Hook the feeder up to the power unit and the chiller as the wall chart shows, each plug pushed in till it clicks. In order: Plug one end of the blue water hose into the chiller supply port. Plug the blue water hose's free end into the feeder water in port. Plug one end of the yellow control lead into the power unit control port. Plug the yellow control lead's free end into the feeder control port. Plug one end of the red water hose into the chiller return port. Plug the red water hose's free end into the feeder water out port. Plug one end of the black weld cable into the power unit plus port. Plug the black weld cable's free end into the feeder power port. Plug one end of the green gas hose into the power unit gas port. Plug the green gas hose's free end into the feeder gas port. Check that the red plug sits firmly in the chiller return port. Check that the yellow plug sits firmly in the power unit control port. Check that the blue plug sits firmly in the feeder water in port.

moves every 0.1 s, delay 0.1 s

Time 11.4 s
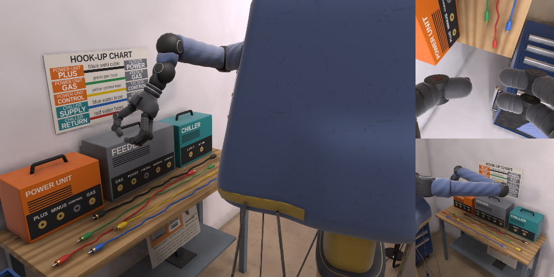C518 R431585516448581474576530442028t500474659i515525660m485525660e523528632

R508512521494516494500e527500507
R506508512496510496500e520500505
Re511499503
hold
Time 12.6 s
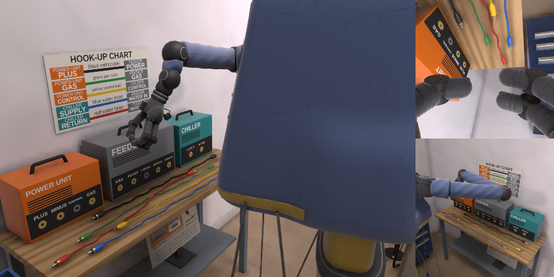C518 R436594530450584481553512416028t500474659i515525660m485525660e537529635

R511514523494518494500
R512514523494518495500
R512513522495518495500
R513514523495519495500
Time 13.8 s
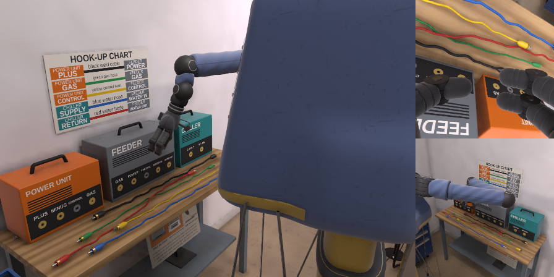C518 R452613562459591497475486404028t500474659i515525660m485525660e563528638

R517513522496519496500
R517512522496519496500
R517512522497519497500
R517512522497519497500
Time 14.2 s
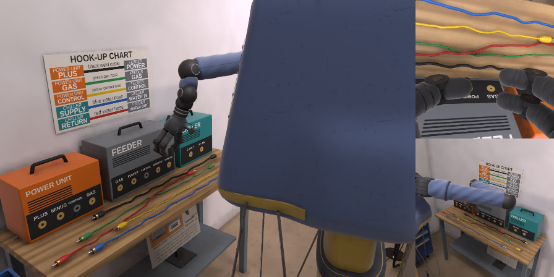C518 R459619572464593502449482416028t500474659i515525660m485525660e571527638

R518512522497519497500
R518511522498519497500
R519512523498520497500
R519511523498520497500
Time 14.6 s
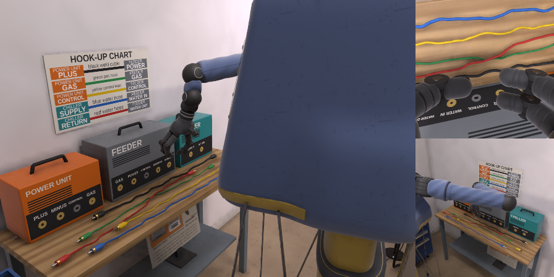C518 R467625582469595507427482434028t500474659i515525660m485525660e578526638

R519511522498520498500
R520510522499519498500
R520510522499519498500
R520510522499520498500
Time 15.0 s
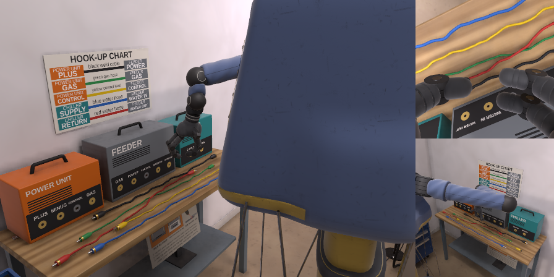C518 R475630592475596512411482458028t500474659i515525660m485525660e584524637

R521510522499520498500
R521509521500520499500
R522509522500520499500
R522509522501520499500
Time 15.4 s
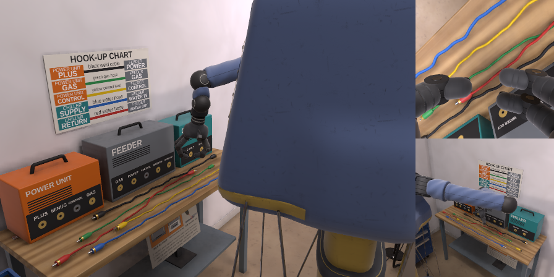C518 R483635602481597517402484486028t500474659i515525660m485525660e590523637

R522509521501519499500
R523508521501519499500
R523507522501520499500
R523507521501520499500
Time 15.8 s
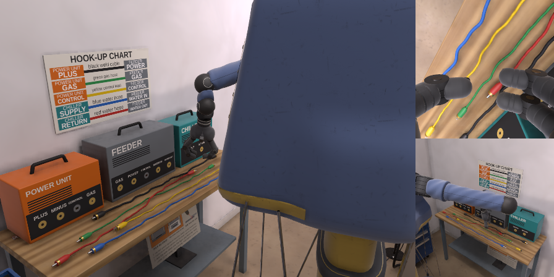C518 R493639612488597522402485513028t500474659i515525660m485525660e595521636

R524507520502520499500
R524507520503520500500
R523506520503519500500
R522505519502518500500
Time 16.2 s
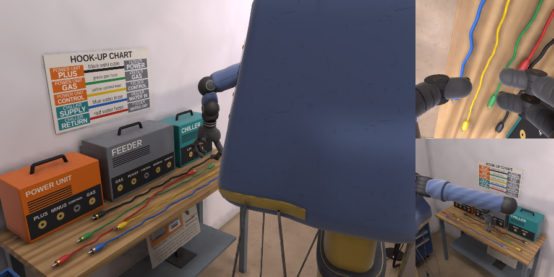C518 R503643621496596527410485541028t500474659i515525660m485525660e599520635

R520504516502516500500
R516503512502512500500
R511501509502508500500
R506499505502505500500
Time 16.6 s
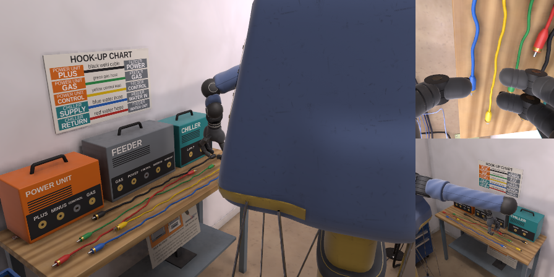C518 R511645628501596530420483558028t500474659i515525660m485525660e602518634

hold
hold
hold
hold
hold
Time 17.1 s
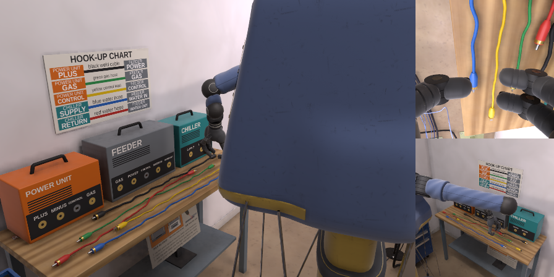C518 R512645629502595531422482560028t500474659i515525660m485525660e602518634

R501497497
hold
R500497497500501500500
R500498498
hold
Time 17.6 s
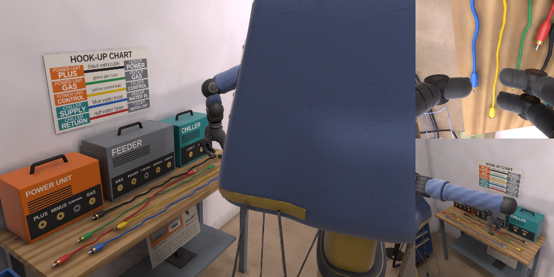C518 R512645629503595531422482561028t500474659i515525660m485525660e602518634

R501499499
R504501503
R509504510
R516509518500499501500
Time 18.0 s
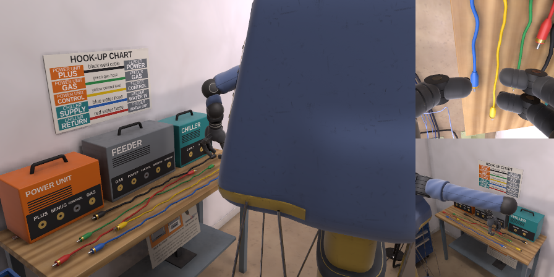C518 R513645630503595531423483561028t500474659i515525660m485525660e603518634

R521515524
R522522527498499501500
R521529526497499500500
R517532521496499498500
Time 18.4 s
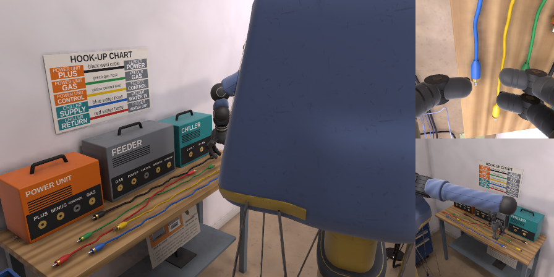C518 R520654640502596529422484560028t500474659i515525660m485525660e609514632

R511530514496500497500
R506524508497500498500
R505517504
R503508500
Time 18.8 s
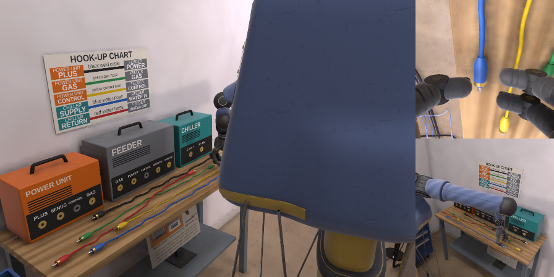C518 R525666646506597524421490561028t500474659i515525660m485525660e608516633

hold
hold
R500499499
R500499499
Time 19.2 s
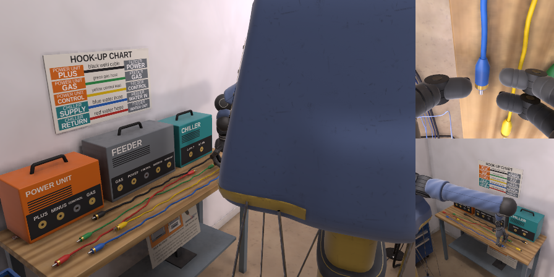C518 R525667646506597524421489561028t500474659i515525660m485525660e607517633

R500500499
R500501499
R500503498
R500504498
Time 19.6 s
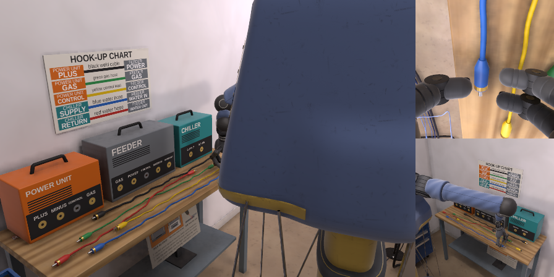C518 R525668646506597524421489561028t500474659i515525660m485525660e607517633

R500504499
R500504499
R501504499
R501504499
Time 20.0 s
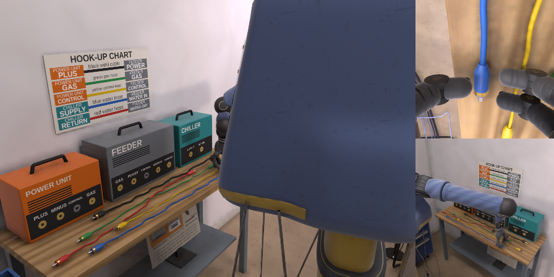C518 R525671646506597524421489561028t500474659i515525660m485525660e606519633

R501504499
R500504498
R500504498
R499504498
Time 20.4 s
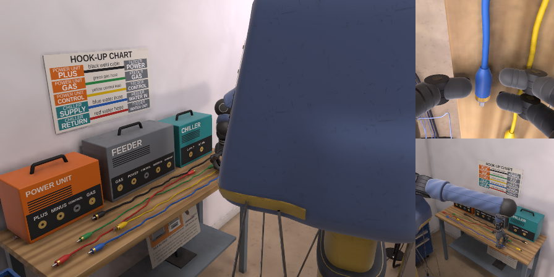C518 R525673646506597524421489561028t500474659i515525660m485525660e605520633

R500504499e494503501
R500504499e494500502
R500504499500500500500e495502501
R501498499e500501500
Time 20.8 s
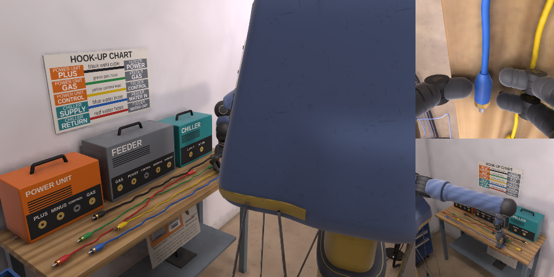C518 R525675646506597524421489561028t500475658i515525660m485525660e604520634

Rt500499501e502502499
Ri500499500
hold
hold
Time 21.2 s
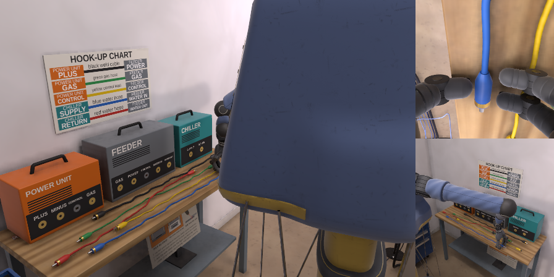C518 R525675646506597524421490561028t500474658i515524660m485525660e604521633

hold
R500498498t500504500i500495500m500495500
hold
Rt500504500i500495500m500495500
Rt500503500i500495500m500495500
Rt500503500i500495500m500495500
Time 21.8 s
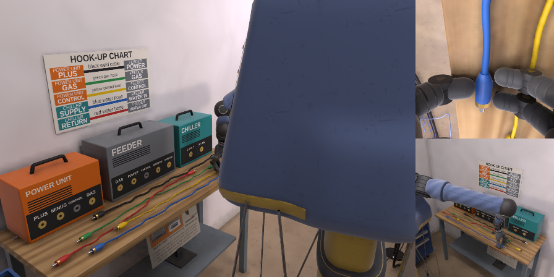C518 R525675646506597524421490561019t500478658i515519660m485520660e604521633

Rt500503500i500495500m500495500
Rt500498500i500495500m500500501
Rt500502498i500498498m500498498
Rt500508495i500495496m500493496
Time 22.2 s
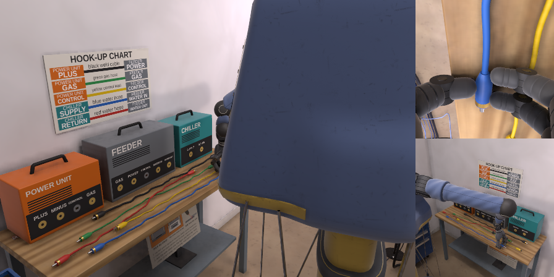C518 R525675646506597524421490561015t500479659i515515660m485517661e604521633

Rt500512493i500493495m500491495
R500496499t500509496i500494497m500494497
R498488501t500509497i500493497m500493497
R496481502500497500500
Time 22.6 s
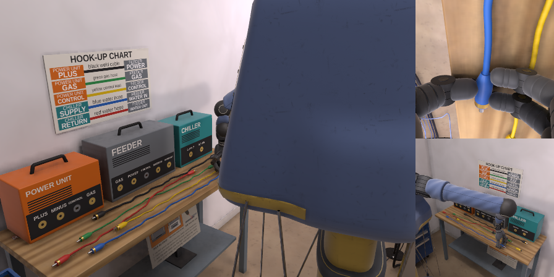C518 R525675646506597524421490561012t500481657i515515659m485516659e604521633

R495480503500491500500m500492497
R495483503501486500500i500492496
R494484505503483500500t500509496i500491496m500491496
R493485506503482501500t500511495i500490495m500490495
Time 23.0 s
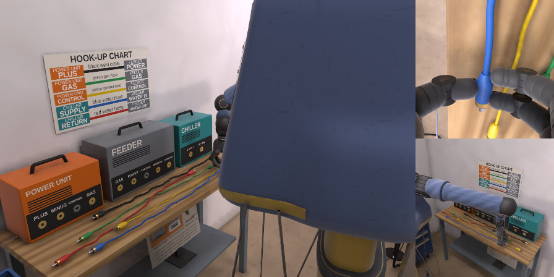C518 R523667648502597525413489549012t500482658i515515660m485516660e607517633

R491487506504481501500t500512493i500489494m500489494
R490488507504481500500
R489490509504481499500
R488492509503482498500
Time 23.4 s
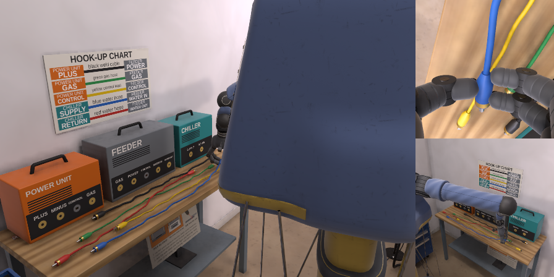C518 R518663652495595530403488523011t500482658i515515660m485516660e610514632

R487494510502482498500
R487494510502482497500
R487495510502482497500
R486497510502481497500
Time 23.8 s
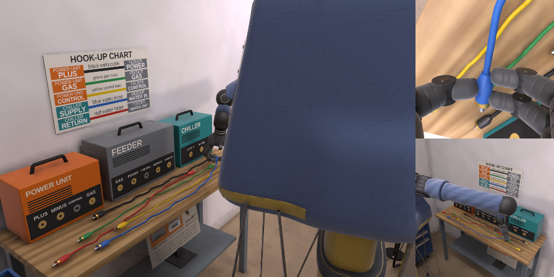C518 R513661656491595531400491496011t500482658i515515660m485516660e610514632

R487498511502482497500
R487498511502482496500
R486498510501482496500
R486499510501482496500
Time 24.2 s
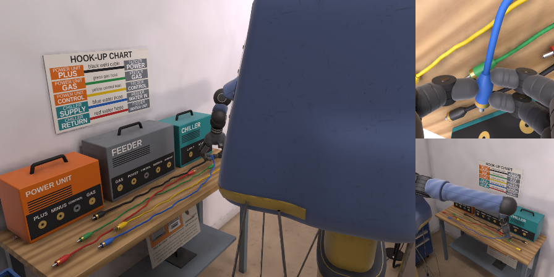C518 R507661661488595530405497470011t500482658i515515660m485516660e608515632

R486499510500482497500
R487499510499482497500
R488499510498482497500
R488500510497481497500
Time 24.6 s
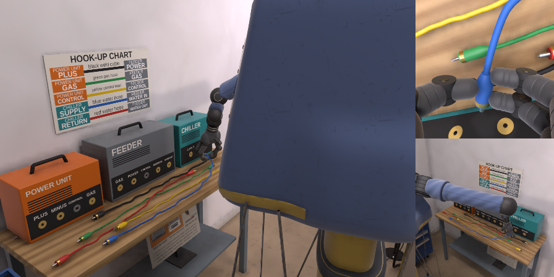C518 R501661666485596525416501446011t500482658i515515660m485516660e605517633

R487500510496481498500
R487500510497482499500
R489500509498485499500
R491501507499488499500
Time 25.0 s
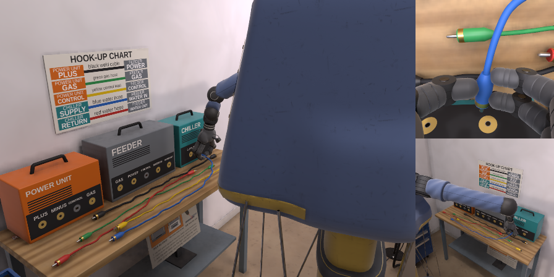C518 R495662670483597516433500426011t500482658i515515660m485516660e601520634

R490501506500493500500e487505503
R491501506
R494499503t500511494i500488494m500488493
hold
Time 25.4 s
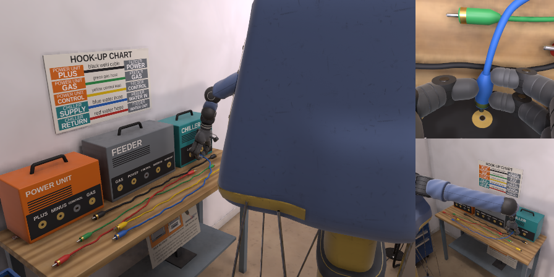C518 R491664673482597514440500420011t500482658i515515660m485516660e597522635

R501498499
R501498499500499500500
R500498499
hold
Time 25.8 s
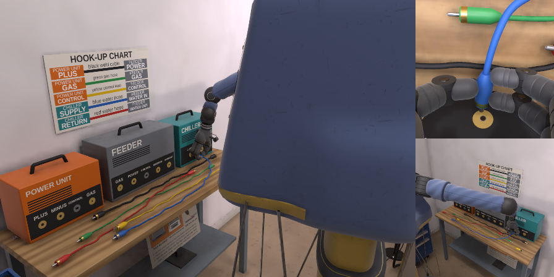C518 R491664674482597514440500420011t500482658i515515660m485516660e597522635

hold
hold
R501498499
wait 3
R500498499
R498498500500499500500
R496498501501498500500
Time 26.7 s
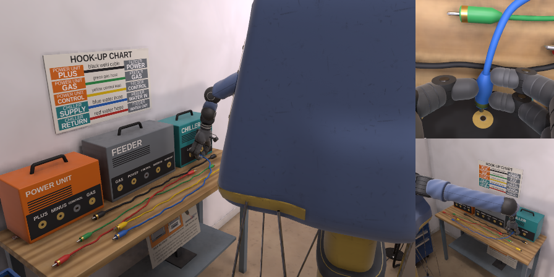C518 R491664674482597513440500420011t500482658i515515660m485516660e597522635

R495498502501498500500
R495498502501498500500
R496498502
R496498502
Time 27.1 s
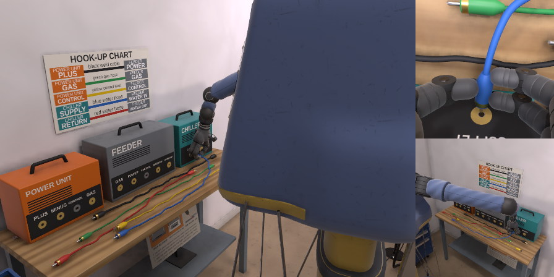C518 R489664675481597514443501418011t500482658i515515660m485516660e595523635

R496498502
R496498502
R496497502
R495497502
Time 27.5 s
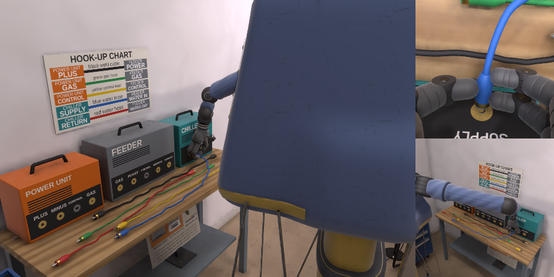C518 R487664676481597514443501418011t500482658i515515660m485516660e594524636

R495498503
R495498503
R494497503
R494497503
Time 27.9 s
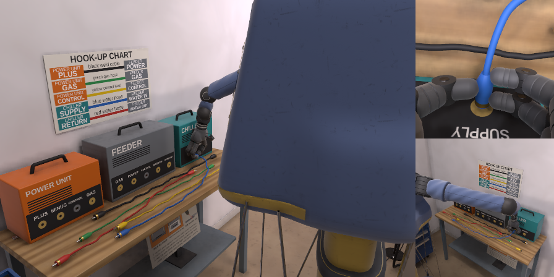C518 R486664678481597514443501418011t500482658i515515660m485516660e592525636

R494497504
R493497505
R493498505
R493498505
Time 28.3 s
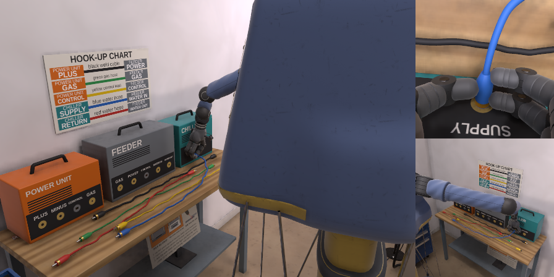C518 R484664679481597514443501418011t500482658i515515660m485516660e590526636

R491497506t500512493i500489494m500489494
R501498499500500500500
hold
R501498499
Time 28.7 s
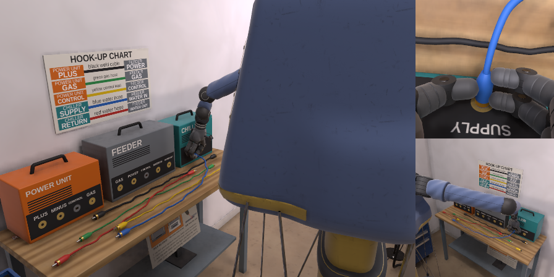C518 R484664679481597514443501418011t500482658i515515660m485516660e590526636

hold
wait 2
R501497499
R501497498
R502497498
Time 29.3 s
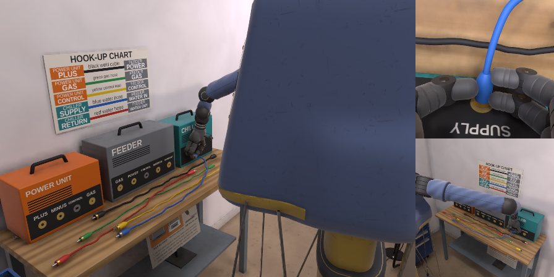C518 R484664679481597514443501418011t500482658i515515660m485516660e590526636

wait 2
Rt500506496i500494497m500494497
Rt500500499i500499500m500499500
Rt500498500i500501500m500502500
Rt500497500i500503500m500503500
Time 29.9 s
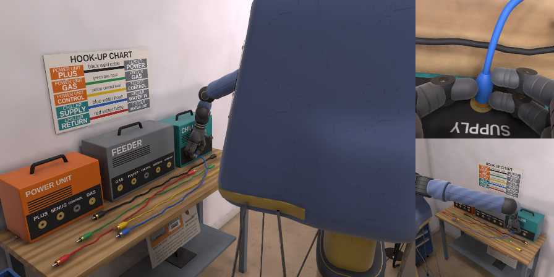C518 R484664678482597514443501418013t500481658i515516660m485516660e591525636

Rt500497500i500504500m500504500
Rt500494500i500508499m500507500
Ri500506500
Rt500497501
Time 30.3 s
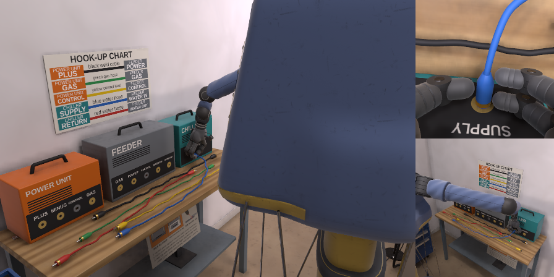C518 R485664678482597514443501418024t500476658i515522660m485522660e591525636

hold
Ri500501500
R502494495
R505486490501499500500
R505479479501496500500
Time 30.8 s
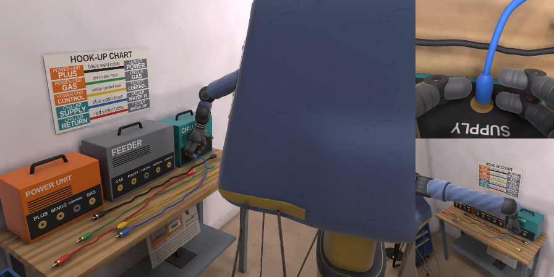C518 R485663678482597514443501418028t500474659i515524660m485524660e591525636

R502475466502492499500
R496478454505490499500
R489484447507488499500
R484491443509488499500
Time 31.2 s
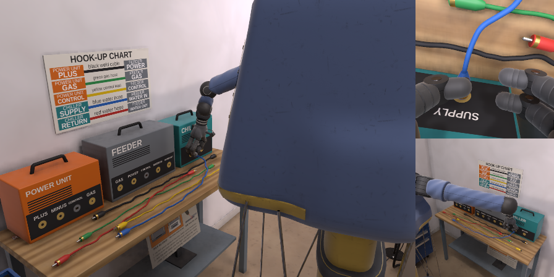C518 R485655666481597516451505413028t500474659i515524660m485524660e597521635

R480495443510488499500
R479498443510488499500
R479499444510488499500e477513503
R479499444509488499500
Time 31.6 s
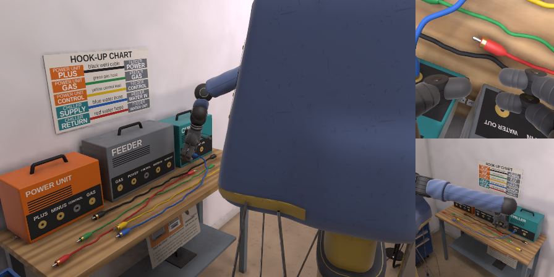C518 R477653643478594526467518407028t500474659i515524660m485524660e594524636

R478498443507487500500
R479499444504487499500
R480499446502487499500
R478499445501487499500
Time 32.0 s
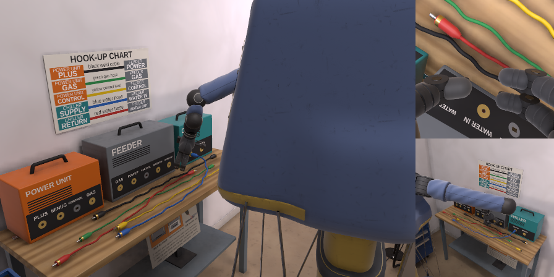C518 R468653620474591531485528405028t500474659i515525660m485524660e583530637

R479499445501486498500e468516500
R479499445501486498500e465515499
R479498446501486499500
R479498445500486499500
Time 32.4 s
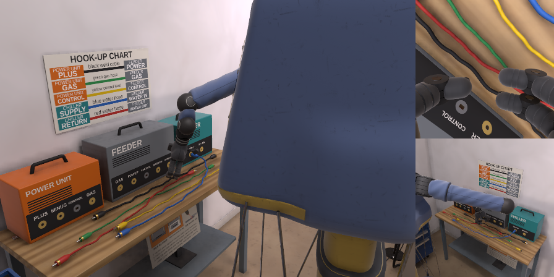C518 R459653598470591527504530405028t500474659i515525660m485524660e569537637

R479499445500486499500
R479499446501486499500
R479499444501486499500e457517492
R479498446500487498500e456513492
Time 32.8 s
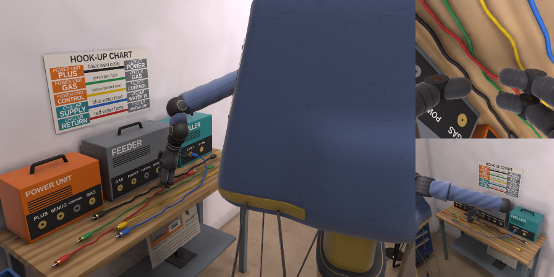C518 R450653575466592521525530408028t500474659i515525660m485524660e552546634

R478498445498486497500
R478498446497486495500
R478498445497485493500
R478499446497485492500
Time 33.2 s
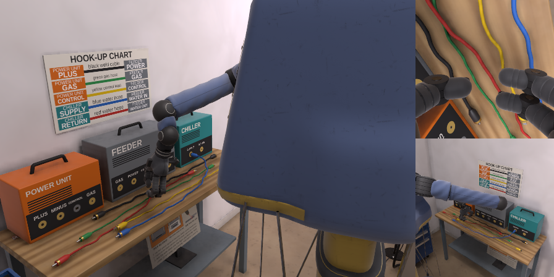C518 R441653552466593512544527414028t500474659i515525660m485524660e532552629

R477501445497485492500e441499479
R478506445498486492500e433483478
R478511447499486493500e433481474
R482518454500487494500e450497474
